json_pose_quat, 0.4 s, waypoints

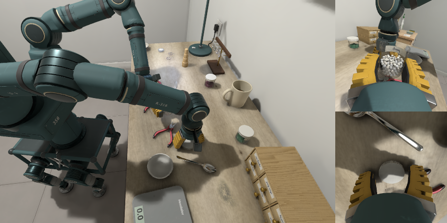R 713 -138 13, 0 0 -100, -93 -37 0, 66. L 621 -51 94, 63 -78 -3, -78 -63 0, 47. Camera 664 -483 565, -6 67 -74, 99 10 1
{"right": {"position": [0.713, -0.138, 0.013], "rotation": [0.002, 0.828, -0.560, -0.001], "gripper": 0.066}, "left": {"position": [0.621, -0.051, 0.094], "rotation": [0.300, 0.648, -0.311, 0.627], "gripper": 0.047}}

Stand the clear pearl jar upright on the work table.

{"right": {"position": [0.713, -0.137, 0.048], "rotation": [0.001, 0.717, -0.697, -0.001]}, "left": {"position": [0.621, -0.052, 0.095], "gripper": 0.037}}
